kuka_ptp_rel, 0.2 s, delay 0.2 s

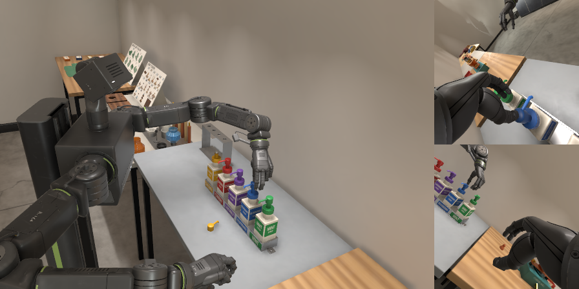R joints 89 112 -92 115 143 -32 -60, 421 -422 202, 45 27 -85, 73 43 53, 45, tips 13 11 105, 20 69 105, 5 68 106, -8 34 55, -18 33 50. L joints 96 18 -87 71 114 -65 -35, 563 -36 209, 0 -1 -100, -9 100 -1, 34, tips 13 -16 105, 20 -62 105, 5 -63 106, -9 -34 56, -18 -34 49. Torso joints 638. Base. Camera 367 -963 829, 5 89 -45, 100 -4 4

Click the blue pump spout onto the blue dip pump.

R: PTP_REL {A1 -0.10, A2 -0.33, A3 0.04, A4 -0.25, A5 -0.08, A6 0.04, A7 0.14}
R: GRIP(45.1)
L: PTP_REL {A1 -0.33, A2 -0.10, A3 -0.22, A4 -0.30, A5 0.04, A6 0.23, A7 -0.36}
L: GRIP(33.9)
